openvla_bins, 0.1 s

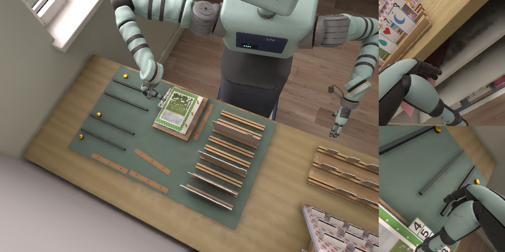R -150 -124 1128, 41 47 78, -81 -22 55, 61, tips 13 -10 103, 13 89 104, 5 37 62. L 632 -5 1136, 10 37 92, 26 -91 33, 81, tips 13 10 103, 18 -89 104, 3 -90 105. Base. Camera 1832, -10 -37 -92

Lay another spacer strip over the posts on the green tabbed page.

127 132 127 127 125 125 164 128 135 128 128 120 127 128 128 128 128 128 128 128 128 128 255 128 128 128 128 128 128 128 128 128 128 128 128
